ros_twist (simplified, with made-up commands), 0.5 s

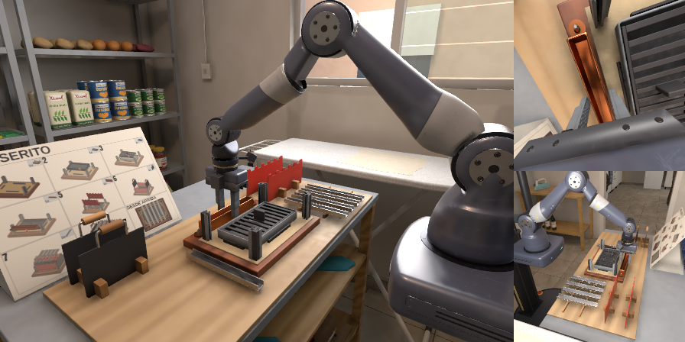R 605 74 56, -1 -1 -100, -100 0 1, 38. Base. Camera 82 659 427, 56 -77 -31, -81 -58 -1

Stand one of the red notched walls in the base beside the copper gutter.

twist: {linear: {x: -0.002, y: -0.068, z: 0.126}, angular: {x: 0.00, y: 0.00, z: 0.00}}
gripper: {position: 0.038}
cmd_vel: {linear: {x: 0.000, y: 0.000}, angular: {z: 0.000}}
